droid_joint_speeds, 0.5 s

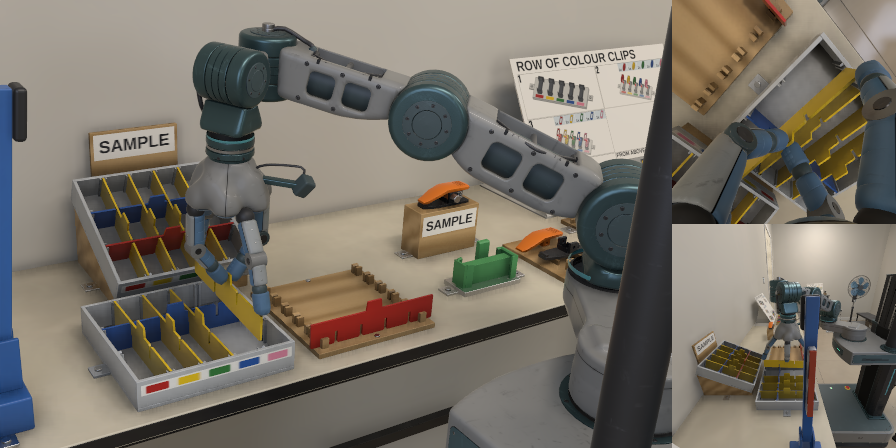R joints 35 -83 60 28 -72 92 29, 478 303 106, 4 0 -100, 0 100 0, 0, tips 0 -7 157, 97 0 156, 0 9 157, -97 0 156. Torso joints 510. Camera -513 776 636, 78 -50 -39, -52 -85 5

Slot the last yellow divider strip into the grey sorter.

[0.08, -0.08, 0.11, -0.10, 0.01, -0.01, 0.00, 1.00, 0.000, 0.000, 0.000, 0.000, 0.000, 0.000, 0.000, 0.000, 0.000, 0.000, 0.000, 0.000, 0.000]
